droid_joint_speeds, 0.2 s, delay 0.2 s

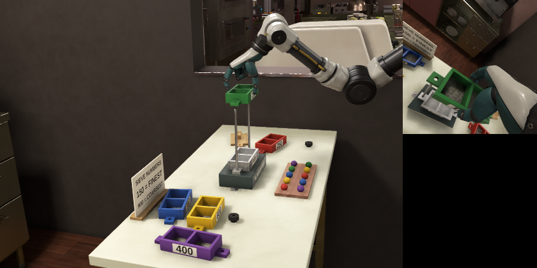R joints 39 26 90 10 -95 21, 565 -439 1058, 0 0 -100, 89 -46 0, 66, tips 14 6 124, 23 87 125, 6 87 125, -10 43 56, -22 42 51. Torso joints 394. Base. Camera 880 961 1375, -12 -94 -31, -99 14 -5

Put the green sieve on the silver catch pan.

[-0.08, 0.01, 0.02, 0.04, 0.10, 0.06, 0.46, 0.000, 0.000, 0.000, 0.000, 0.000, 0.000, 0.000, 0.000, 0.000, 0.000, 0.000, 0.000, 0.000, 0.000, 0.000, 0.000, 0.000, 0.000, 0.00]
